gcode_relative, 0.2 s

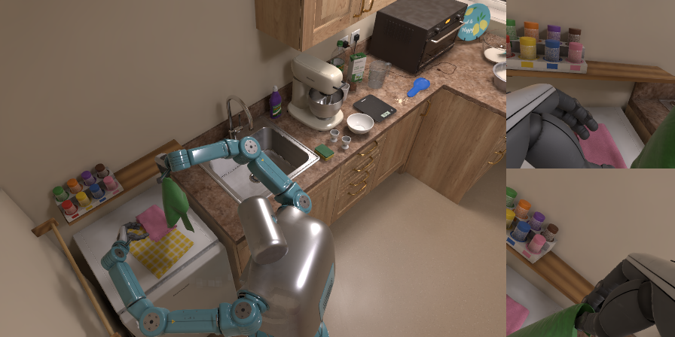R 579 -102 1317, 18 -3 -98, 88 -44 18, 0, tips 14 39 125, 20 49 125, 5 47 125. L 641 72 1112, -24 -73 -64, -95 32 0, 46, tips 15 -16 124, 21 -77 125, 4 -77 125. Base. Camera -193 579 2399, 32 -58 -75, -91 -41 -6

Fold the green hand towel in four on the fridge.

T2 G91 G1 X0.0 Y0.0 Z0.0 A0.0 B0.0 C0.0 S45.7
